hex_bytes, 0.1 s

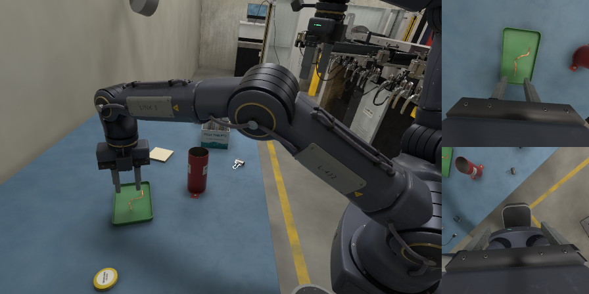R 253 121 648, 0 100 0, 63 0 77, 110. L -197 414 489, 0 100 0, 95 0 32, 36. Camera 504, 5 50 87, 100 -9 0

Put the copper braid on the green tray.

8008008008008008000007FE7FC76D8008008007EF
